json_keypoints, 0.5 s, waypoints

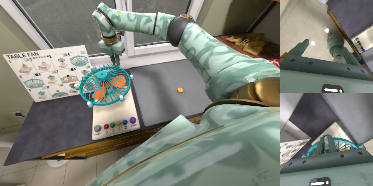R 582 -175 217, 0 0 -100, -77 -64 0, 14. L 304 417 386, 0 0 -100, 28 -96 0, 110. Base. Head -34 55. Camera 136 -40 555, 48 -32 -82, -55 -83 0
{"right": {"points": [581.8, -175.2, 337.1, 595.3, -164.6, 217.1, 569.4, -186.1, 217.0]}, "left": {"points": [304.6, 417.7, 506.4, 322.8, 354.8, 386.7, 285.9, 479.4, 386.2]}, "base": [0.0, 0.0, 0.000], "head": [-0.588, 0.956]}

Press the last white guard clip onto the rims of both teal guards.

{"right": {"points": [583.1, -175.8, 338.6, 603.6, -160.0, 218.9, 566.2, -191.2, 218.3]}, "left": {"points": [305.6, 417.8, 505.9, 323.6, 354.8, 386.2, 286.7, 479.5, 385.7]}, "base": [0.0, -0.1, 0.000]}
